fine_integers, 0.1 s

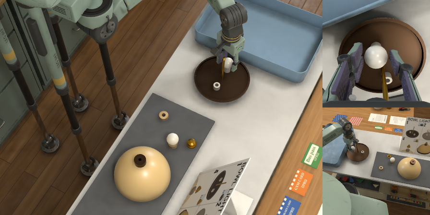R 660 151 893, 0 0 -100, 94 -33 0, 47. Camera 1048 -917 2452, -28 44 -86, 87 49 -4
66029,15139,89342,25616,18156,29,4728

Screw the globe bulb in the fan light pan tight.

66017,15139,89346,20154,24089,7,4732
